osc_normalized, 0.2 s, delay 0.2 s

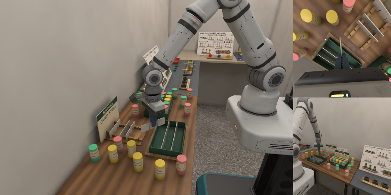R 534 165 113, 0 0 -100, 63 -78 0, 2. Base. Camera 441 801 569, 16 -88 -45, -99 -16 -4

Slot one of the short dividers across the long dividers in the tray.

[-0.115, 0.072, -0.043, -0.003, -0.003, -0.361, 1.00, 0.000, 0.000, 0.000]
